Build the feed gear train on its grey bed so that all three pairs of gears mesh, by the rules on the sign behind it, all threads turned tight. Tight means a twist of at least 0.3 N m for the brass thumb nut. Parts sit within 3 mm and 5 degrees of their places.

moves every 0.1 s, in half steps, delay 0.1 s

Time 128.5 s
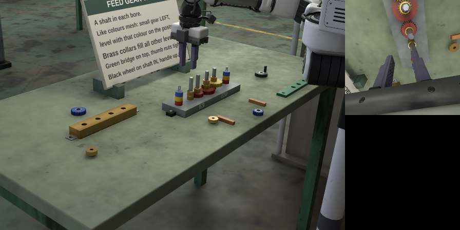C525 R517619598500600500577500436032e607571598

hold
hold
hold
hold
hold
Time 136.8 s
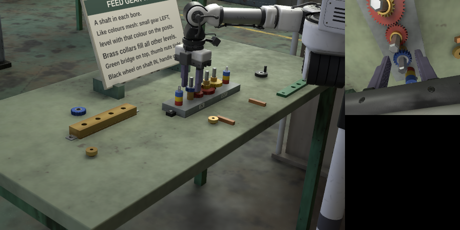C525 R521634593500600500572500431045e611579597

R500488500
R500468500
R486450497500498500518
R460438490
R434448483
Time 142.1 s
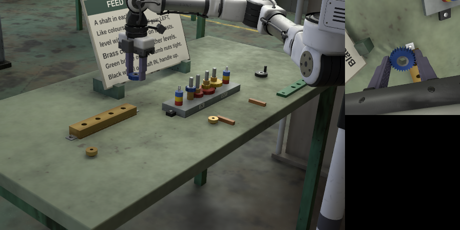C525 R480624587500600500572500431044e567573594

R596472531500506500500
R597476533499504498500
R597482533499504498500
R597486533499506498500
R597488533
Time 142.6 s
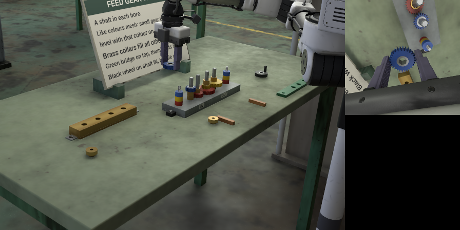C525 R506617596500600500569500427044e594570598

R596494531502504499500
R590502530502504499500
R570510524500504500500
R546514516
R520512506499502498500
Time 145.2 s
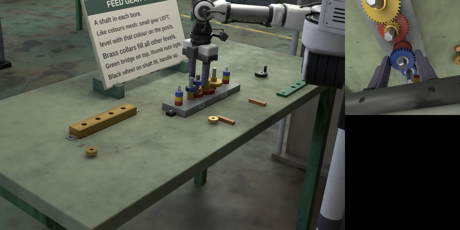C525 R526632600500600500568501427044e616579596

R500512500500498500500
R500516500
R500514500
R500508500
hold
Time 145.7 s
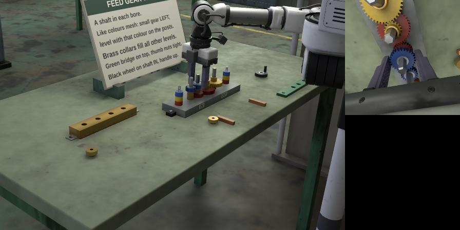C525 R526635600500600500570500429044e616580596

hold
R500500500500500500512
hold
hold
hold
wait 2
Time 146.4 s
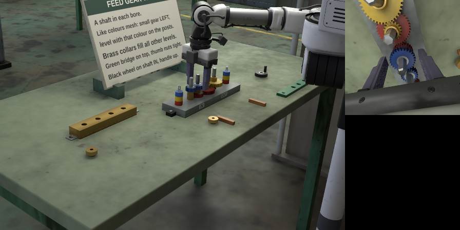C525 R526635600500600500570500429056e616580596

R500496500
R500480500
R503456501
R509430503
R524418511500500500497
R552436526500498500500
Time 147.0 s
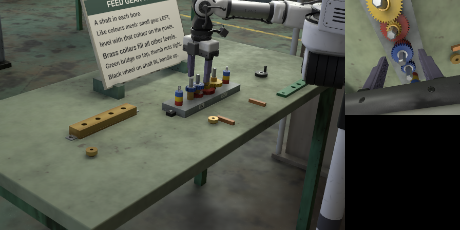C525 R527626601500600500570501429056e617576596

R578464540
R591488546500496500500
R594502546
R594510546499498498500
R594514546499498498500
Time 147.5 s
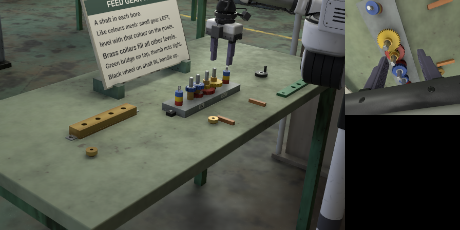C525 R547617611499600501572501430053e634573589

R594518546500496500500
R592520548
R592524548502496499500
R592526548
R591528546500498500500
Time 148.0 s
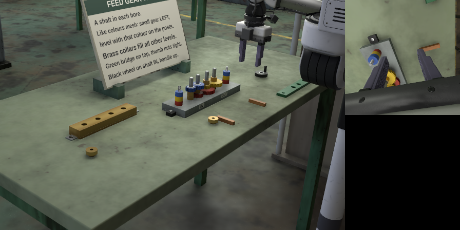C525 R573622623500600500574501432053e651578579

R591528546500498500500
R591528546500496500500
R591528546
R591528546502498499500e522518479
R591528546502496499500e515518483
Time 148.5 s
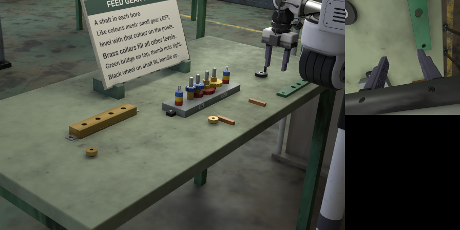C525 R598630636499600500576500435053e660582570

R589530545e510518489
R585530543502498499500e508514490
R564530533502498499500e504512495
R540528522e500512500
R519518511e500506500
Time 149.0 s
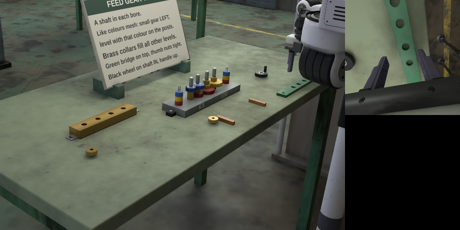C525 R621638647500600500577500437053e663587567

hold
hold
hold
R502516499
R503532498500498500500
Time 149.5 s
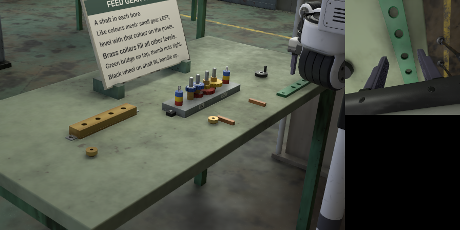C525 R623641648500600500577500437053e663588567

R501538497
R499534498500500500460
R500522500500500500460
R500510500500500500460
R500502500
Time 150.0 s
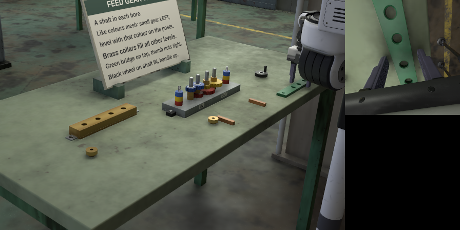C525 R624649648500600500578500437053e663591566

R500500500500500500460
R500500500500500500490
R500500500500500500490
R500500500500500500490
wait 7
R500496500
R500478500
R499452498500502500500
R487422491500514500500
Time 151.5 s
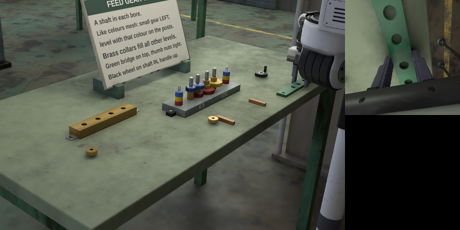C525 R624648648500600500578500437036e663591566

R471404485500530500500
R452418474500550500500
R437442465500566500500
R429462460500572500500e494490506
R429470460500574500500
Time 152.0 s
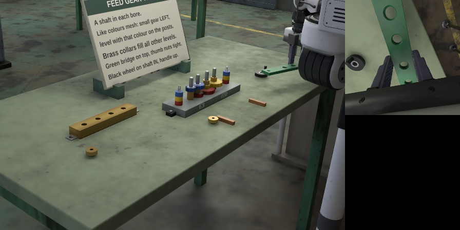C525 R614630642500600500549500413036e663582567

R429474460498574501500
R429474460498572501500
R431478459500572500500
R429478460500574500500
R429476460500574500500e480488520
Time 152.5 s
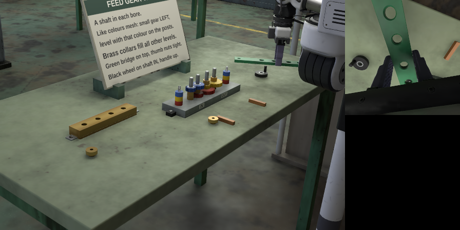C525 R595624632500600500480500402036e660579570

R430476462500574500500
R430480462498574501500
R431482459498572501500
R431482459500572500500
R429484460500574500500
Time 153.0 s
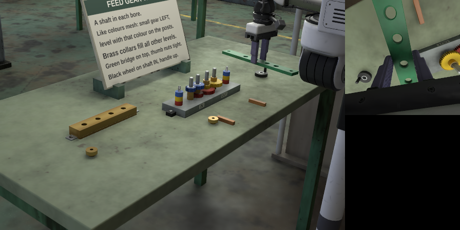C525 R576619621500600500421500439036e653574576

R430486462500574500500
R432486461500574500500e460478526
R432488461500574500500
R431490459500574500500
R431494459500572500500
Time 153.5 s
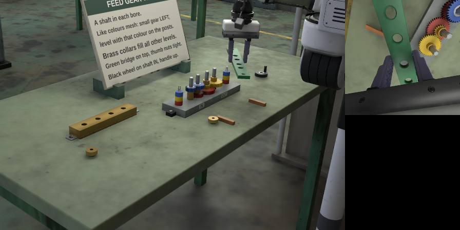C525 R556617610500600500400500507036e642567583

R433496462500570500500
R444504469498558501500
R460508478500542500500
R481504489500524500500
R495498496
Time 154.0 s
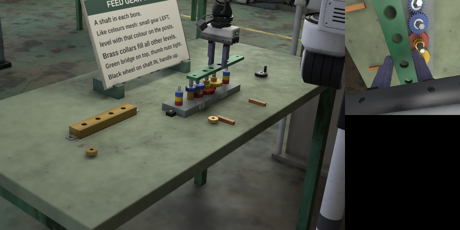C525 R540619601500600500421500561036e630561588

hold
hold
R486496511
R474500522
R467504526
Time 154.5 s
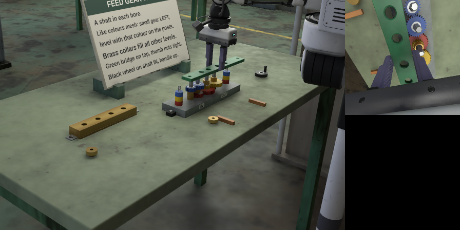C525 R539620602500600500423500564036e628561589

R469504525e469514515
R479504519e479514511
R491506508e487508506
R498510501e497504502
R500510500
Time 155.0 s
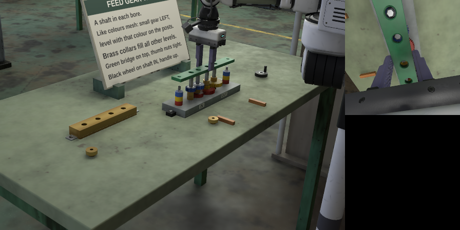C525 R532623607500600500423500564036e621564593

R502510499
R501510497
R501510497
R502512499
R502516499
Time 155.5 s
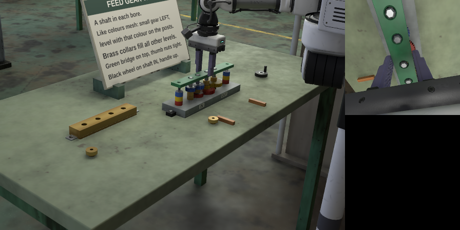C525 R532627607500600500423500564036e621566593

R500518500
R498508501502500499500
hold
R500500500
hold
R500498500
R500484500
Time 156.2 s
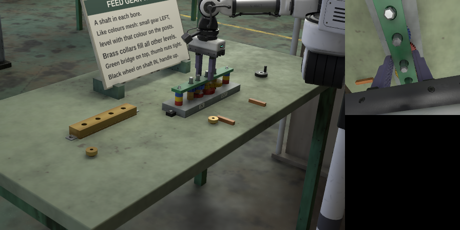C525 R532630607500600500422500563036e621567593

R500466500
R500448500
R502444496
R517460486
R530476476
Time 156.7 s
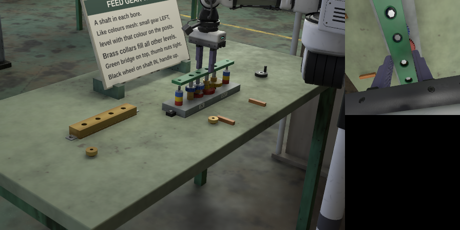C525 R532622607500600500423500563036e621563592

R535484473
R531488475
R519492485
hold
R500494500
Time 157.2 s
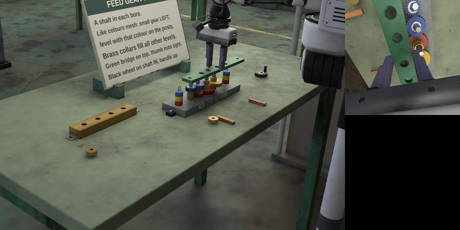C525 R540619601500600500423500563036e629561589

hold
R498494501
R488496510
R474498522
R467500526500502500500
R469502525
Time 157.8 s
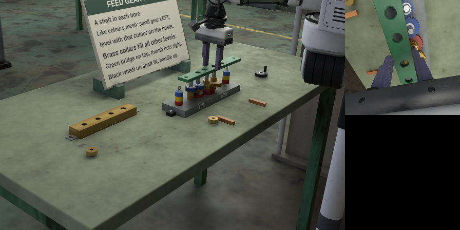C525 R536620604500600500423500563036e626561590

R479504516
R490506506
R498508501
R500508500
R502508499
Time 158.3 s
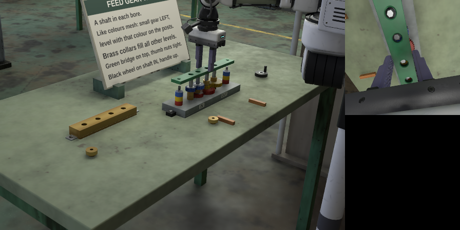C525 R532623607500600500423500564036e621563592

R502510499
R502512499
R501514497
R500516500
R500516500e499514503
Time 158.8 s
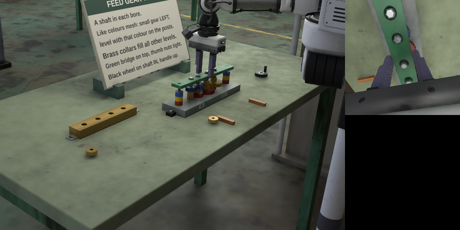C525 R532628607499600499423500563036e621565593

R500506500e497510502
Re500502500
hold
hold
R500500500498500501511
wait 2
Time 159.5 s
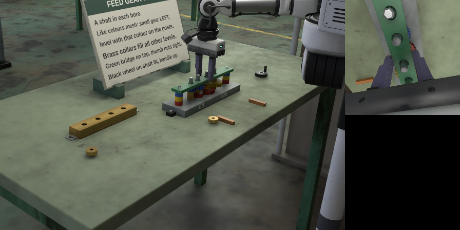C525 R532630607501600501423500563036e621567593

hold
hold
hold
R500490500
R500470500
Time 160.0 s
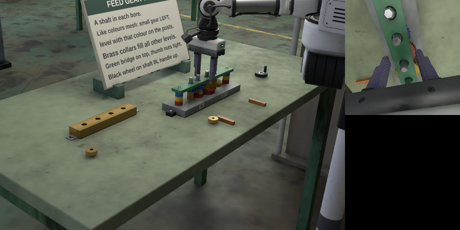C525 R532630607500600500423500564047e621567593

R502454492500486500500
R505450478500460500500
R507460467500440500500
R507480462500432500500
R508496461500428500500
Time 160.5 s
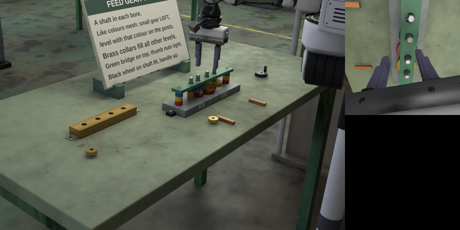C525 R533619602500600500406500535047e622563592

R508504461500426500500
R508508461500426500500
R507508462500428500500
R507510462500428500500
R508512461498426501500e504526502
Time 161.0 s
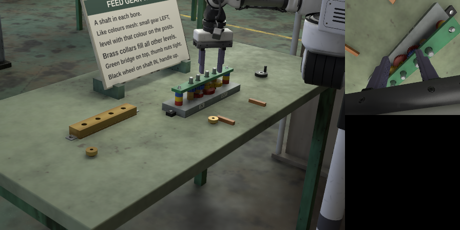C525 R535620592500600501405500468047e625566592

R507514460497426499500e500530504
R506514461500428500500
R504514462500428500500
R504516462500426500500
R504518462500426500500
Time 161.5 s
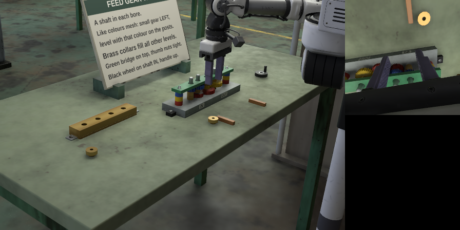C525 R537624581500600500448500415047e626573593

R504520462500428500500
R501522461500428500500
R500524460498426501500
R498526461498426501500
R497530462500428500500
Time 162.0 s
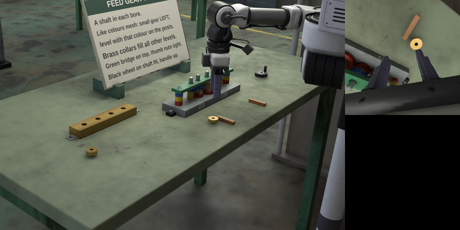C525 R537630570500600500515500401047e624578594

R494536466500436500500
R495538474500448500500
R497530485500468500500
R500514493500486500500
hold
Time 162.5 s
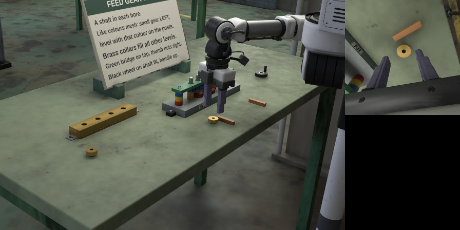C525 R536639563500600500558500419047e620584595

hold
hold
R499518498499490498500
R501536497497480499500e502528499
R501542497498484501500
R501538497500492500460
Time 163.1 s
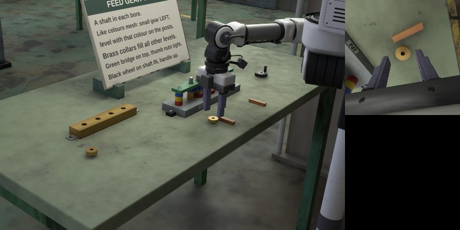C525 R536643563500600500564499423047e620587595

R500524500500498500460
R500508500500500500460
R500500500
R500500500500500500460
hold
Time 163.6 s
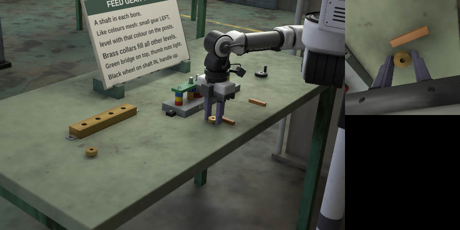C525 R536648562500600499567499426029e620589595

hold
hold
hold
R501480502
R504460507500496500500
R515444526500480500500
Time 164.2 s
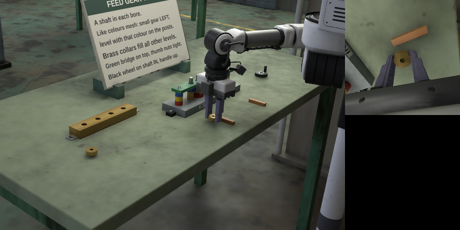C525 R536645563500600499567499426028e620589595

R525438550500464500500
R533442567500454500500
R536450579501446502500e554488480
R531454585501442502500
R526456588500442500500
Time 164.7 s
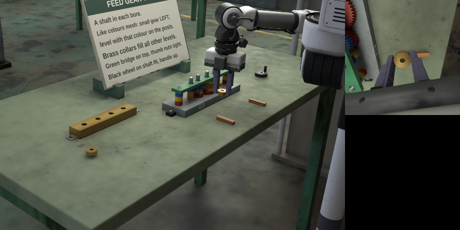C525 R544630579500600500590500457028e632582591

R520458590500440500500e520456487
R512462592502440499500e510458494
R508468597503438501500e496480500
R507480600501438502500
R507488600500436500500e489486505
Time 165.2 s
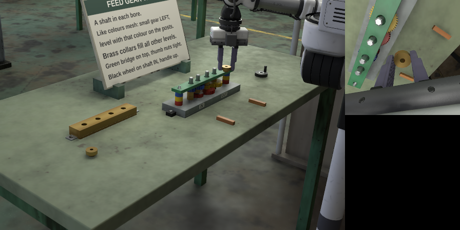C525 R548620604500600500599500512028e636576588

R507492600502436499500e484474505
R506496598503438501500e481484507
R506502594501440502500e474498512
R504510573503454501500e480510510
R504516547503470501500e484510508
